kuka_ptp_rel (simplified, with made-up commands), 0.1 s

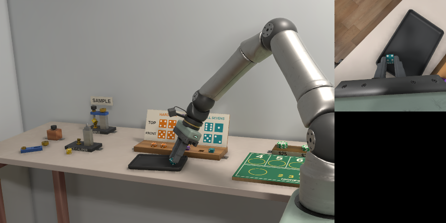R joints 60 52 31 91 6 33 -94, 578 -307 842, 41 25 -88, 71 -68 14, 17. Torso joints 499. Base. Camera -42 1052 1374, 41 -88 -24, -91 -41 -5

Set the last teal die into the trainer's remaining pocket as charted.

PTP_REL {A1 -7.31, A2 -1.88, A3 -6.66, A4 -0.03, A5 -4.95, A6 0.15, A7 4.59}
GRIP(0.4)
